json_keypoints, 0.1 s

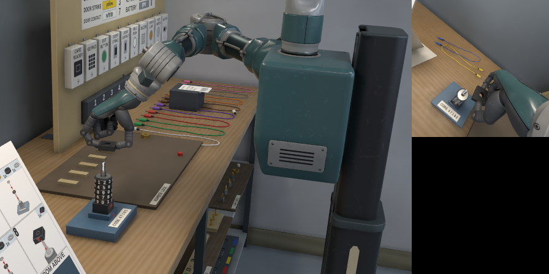R 439 -20 163, -3 14 -99, 98 19 0, 19, tips 17 23 107, 17 69 108, 6 45 63, -10 42 56, -22 42 51. Base. Camera 16 1088 605, 17 -93 -32, -98 -20 6
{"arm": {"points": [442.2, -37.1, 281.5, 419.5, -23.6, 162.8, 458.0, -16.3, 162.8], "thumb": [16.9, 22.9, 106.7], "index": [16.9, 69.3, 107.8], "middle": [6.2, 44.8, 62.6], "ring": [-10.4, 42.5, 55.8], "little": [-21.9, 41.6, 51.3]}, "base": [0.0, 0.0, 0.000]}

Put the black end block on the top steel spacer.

{"arm": {"points": [436.8, -10.3, 277.1, 423.7, 6.7, 158.4, 447.8, 7.7, 158.3], "thumb": [17.4, 30.3, 104.3], "index": [18.1, 61.2, 105.0], "middle": [6.2, 44.9, 62.6], "ring": [-10.7, 42.8, 55.3], "little": [-21.5, 41.5, 51.4]}, "base": [-0.1, -0.1, 0.000]}
